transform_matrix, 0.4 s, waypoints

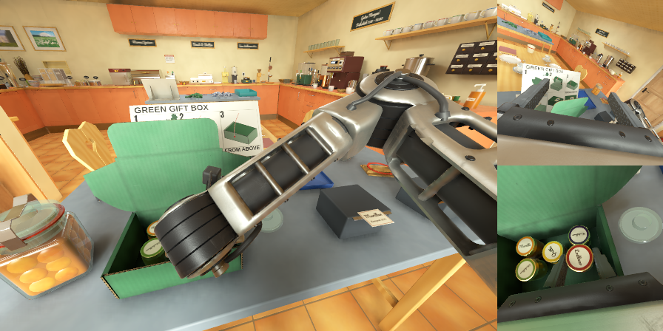R 385 8 884, 65 2 -76, 2 -100 0, 46. L 365 210 1245, 78 -62 -7, -59 -77 24, 110. Base. Head -12 29. Camera 129 -19 1182, 85 -19 -49, -21 -98 0
right matrix: 0.763 0.023 0.645 0.385 0.018 -1.000 0.015 0.008 0.646 0.000 -0.764 0.884; gripper: 0.046
left matrix: 0.204 -0.588 0.782 0.365 0.150 -0.771 -0.619 0.210 0.967 0.244 -0.069 1.245; gripper: 0.110
base: 0.000 0.000 0.000
head: -0.214 0.509

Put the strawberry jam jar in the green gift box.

right matrix: 0.763 0.024 0.646 0.386 0.018 -1.000 0.016 0.008 0.646 -0.001 -0.763 0.861; gripper: 0.061
left matrix: 0.204 -0.589 0.782 0.365 0.150 -0.771 -0.619 0.211 0.967 0.244 -0.069 1.245
